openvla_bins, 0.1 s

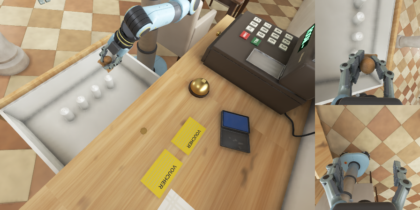R -534 -479 681, -13 46 88, -77 -60 20, 104. L -209 -170 622, -66 36 66, -66 -70 -27, 20. Camera 702, 13 -47 -88

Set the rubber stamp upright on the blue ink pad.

128 128 128 128 128 128 255 148 133 119 127 129 123 0
